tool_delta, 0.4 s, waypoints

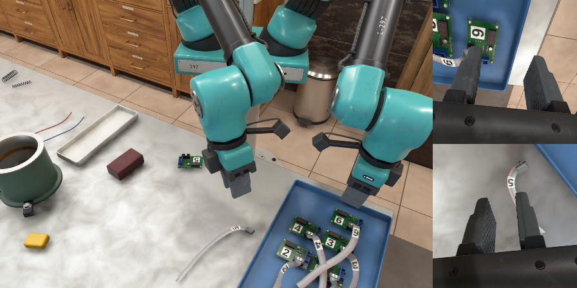R 35 491 409, 19 97 -18, 38 -24 -89, 25. L 274 517 415, -9 100 4, 51 1 86, 48. Camera 1395, -1 68 73, 100 1 0

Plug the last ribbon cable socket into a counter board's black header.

R507524567505498455500 L489516488500500500500
